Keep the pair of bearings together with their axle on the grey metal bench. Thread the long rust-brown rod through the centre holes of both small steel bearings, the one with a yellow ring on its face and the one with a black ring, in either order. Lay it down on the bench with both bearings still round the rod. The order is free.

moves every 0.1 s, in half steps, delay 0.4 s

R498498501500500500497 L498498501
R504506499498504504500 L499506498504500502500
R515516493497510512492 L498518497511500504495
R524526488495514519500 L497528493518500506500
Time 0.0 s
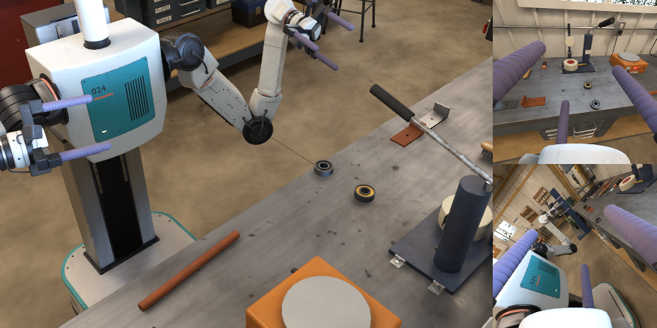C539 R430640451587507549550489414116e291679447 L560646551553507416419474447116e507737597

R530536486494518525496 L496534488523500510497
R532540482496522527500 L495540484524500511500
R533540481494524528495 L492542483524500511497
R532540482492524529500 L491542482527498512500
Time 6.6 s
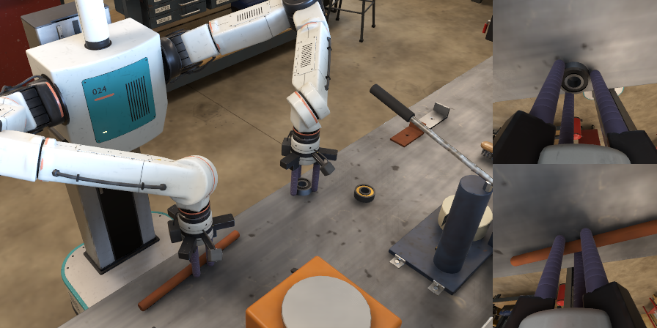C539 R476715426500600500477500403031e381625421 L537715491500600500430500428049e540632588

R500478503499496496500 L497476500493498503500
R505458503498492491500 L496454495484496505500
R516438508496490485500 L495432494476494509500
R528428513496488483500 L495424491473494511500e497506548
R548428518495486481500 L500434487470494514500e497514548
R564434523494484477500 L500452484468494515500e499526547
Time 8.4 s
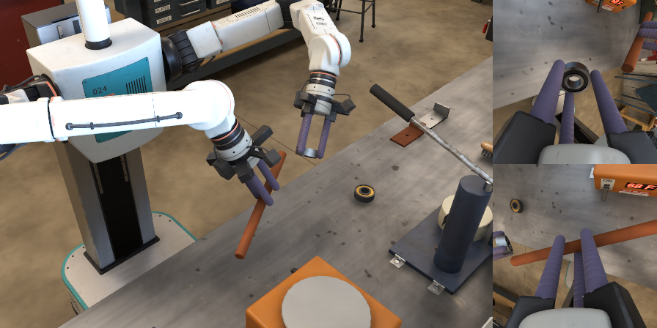C539 R515674441548588499513492401031e387618426 L537680483477571434452433444049e536645622

L481458502468494515500
R494494499 L483462498469494512500
L480468485473494511500
L478474472478496510500
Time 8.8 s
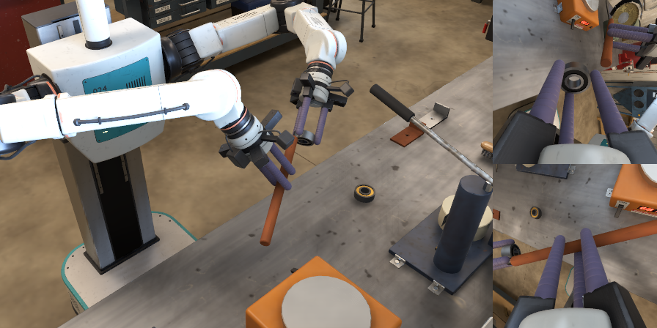C539 R523668444556583501518489402031e390619426 L534670484475550417463416461049e532654632

L480486465482496507500
L485496466487498506500
L492498481
hold
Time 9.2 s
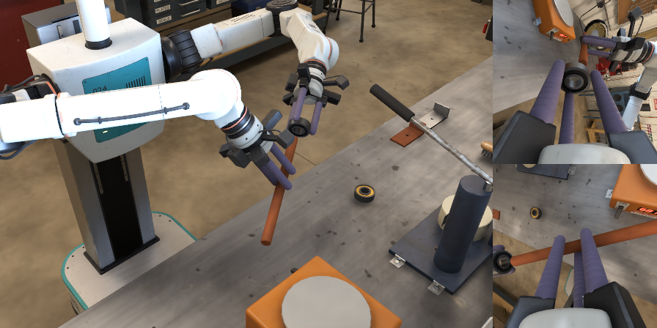C539 R523668444556583500518488402031e390619426 L530661481475526407474405481049e530658636

L494496502
L494496502
hold
hold
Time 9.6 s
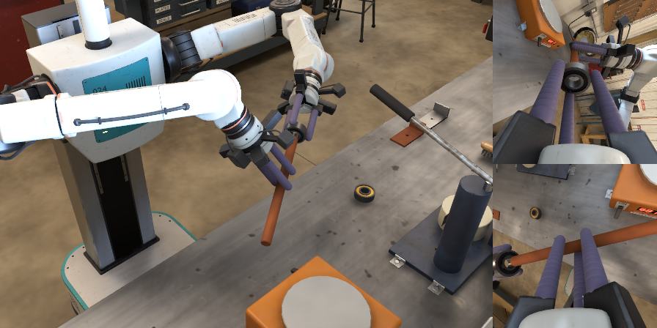C539 R523668443556583500518488402031e390619426 L528661475475517405478403488049e531657634

R494494499 L494496499
R493492501 L493494501
L493494501
hold
hold
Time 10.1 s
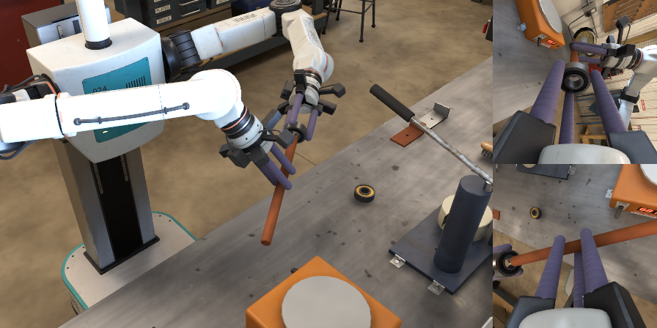C539 R523668443556583500518488402031e390619426 L528661475475518405478403488049e531657634

L495498497
L495500494
L494500492
L494498492
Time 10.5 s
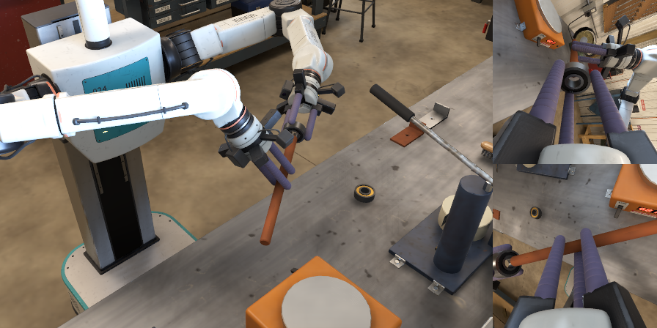C539 R522668444556583500518488402031e389619426 L528660475475518405478403488049e531657634

L494498492
L495498494
L494498492
L492498493
